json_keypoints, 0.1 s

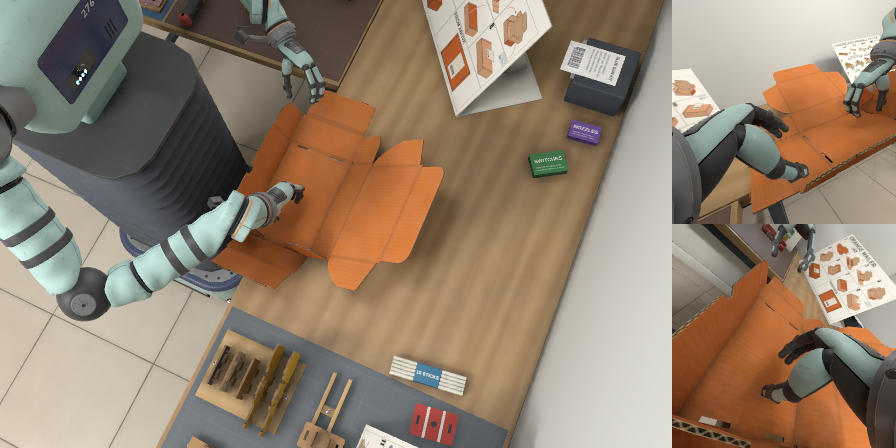R 414 -30 44, -1 0 -100, 24 97 0, 43, tips 13 11 104, 18 67 105, 3 67 105. L 343 199 85, 25 -61 -75, -95 1 -33, 52, tips 13 -7 105, 18 -72 106, 3 -72 105. Base. Camera 808 -354 1212, -23 27 -94, 90 43 -9
{"right": {"points": [414.4, -30.3, 163.9, 406.2, -61.2, 44.0, 421.2, 0.3, 43.8], "thumb": [12.6, 11.2, 104.5], "index": [17.7, 67.2, 105.2], "middle": [3.4, 67.1, 105.0]}, "left": {"points": [313.4, 272.8, 175.2, 309.2, 199.8, 73.4, 377.5, 198.8, 96.9], "thumb": [12.7, -7.0, 104.6], "index": [17.9, -71.6, 105.6], "middle": [3.3, -72.1, 105.4]}, "base": [0.0, 0.0, 0.000]}

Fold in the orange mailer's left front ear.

{"right": {"points": [413.8, -30.4, 135.1, 406.0, -61.2, 15.1, 421.4, 0.4, 15.1], "thumb": [12.6, 11.5, 104.6], "index": [17.6, 67.8, 105.2], "middle": [3.4, 67.2, 105.0]}, "left": {"points": [295.3, 277.0, 155.8, 293.9, 200.4, 56.5, 362.5, 201.7, 81.3], "thumb": [12.8, -6.5, 104.7], "index": [18.3, -72.0, 105.6], "middle": [3.3, -72.5, 105.4]}, "base": [0.0, 0.1, 0.000]}
